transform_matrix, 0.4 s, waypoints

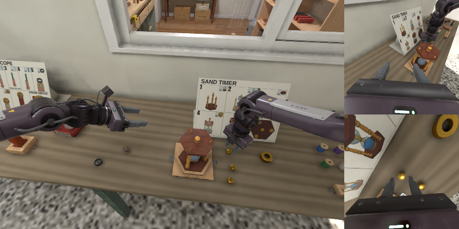R 556 -225 873, 0 0 -100, -77 -64 0, 38. L 525 173 1073, 49 -69 -53, -82 -58 1, 64. Base. Head 6 47. Camera 136 9 1523, 68 7 -73, 10 -99 0
right matrix: 0.644 -0.765 -0.002 0.556 -0.765 -0.644 0.001 -0.225 -0.002 0.001 -1.000 0.873; gripper: 0.038
left matrix: 0.309 -0.818 0.485 0.525 -0.432 -0.575 -0.695 0.173 0.848 0.005 -0.531 1.073; gripper: 0.064
base: 0.000 0.000 0.000
head: 0.104 0.819

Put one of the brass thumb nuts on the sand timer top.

right matrix: 0.645 -0.764 0.000 0.556 -0.764 -0.645 0.001 -0.227 -0.001 -0.001 -1.000 0.837
left matrix: 0.309 -0.818 0.485 0.526 -0.431 -0.575 -0.695 0.174 0.847 0.006 -0.531 1.072
